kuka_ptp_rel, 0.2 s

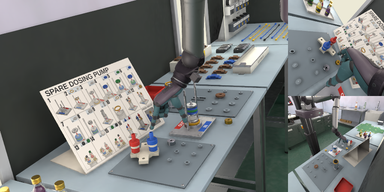R joints -32 86 -24 93 -36 -46 35, 513 149 884, 0 0 -100, 77 64 0, 71, tips 15 -12 123, 15 105 124, 6 44 75, -10 40 66, -21 39 59. Torso joints 972. Base. Camera -12 1119 1369, 50 -80 -32, -86 -49 -13

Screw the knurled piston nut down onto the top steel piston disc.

PTP_REL {A1 0.04, A2 0.28, A3 0.07, A4 -0.19, A5 0.17, A6 -0.02, A7 -0.12}
GRIP(68.8)
SET_thumb({thumb_x -0.4, thumb_y 5.1, thumb_z 0.6})
SET_index({index_x -1.1, index_y -2.5, index_z 1.2})
